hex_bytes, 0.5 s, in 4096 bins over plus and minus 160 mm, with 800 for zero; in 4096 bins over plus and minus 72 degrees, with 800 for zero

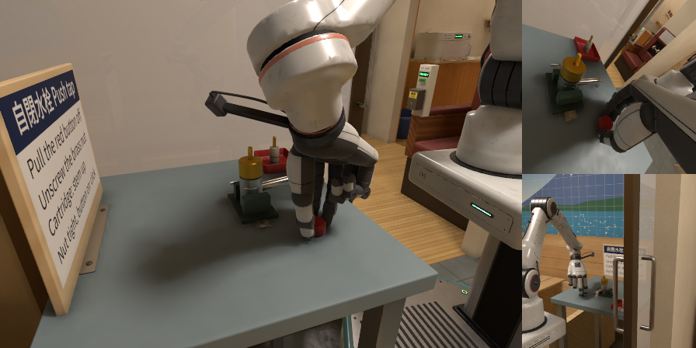R 85 274 433, 0 100 0, 49 0 87, 29, tips 22 40 176, 34 91 178, 9 90 178, -14 57 87, -30 57 79. Base. Camera 297, 0 40 92, 100 1 0

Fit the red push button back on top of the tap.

8017F77137FE8007CEE4E8008008008008008008008008007FC8147BD7F68147C8800800800
